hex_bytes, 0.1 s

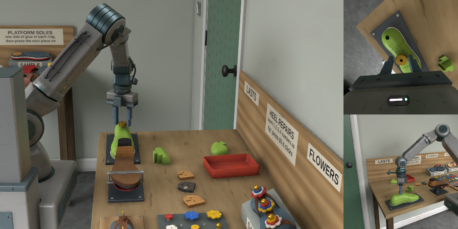R -179 611 1726, -1 100 1, 94 2 -34, 42. Base. Camera 709, 1 32 95, 100 -2 0

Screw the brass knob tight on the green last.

8018017FB800800800D58800800800
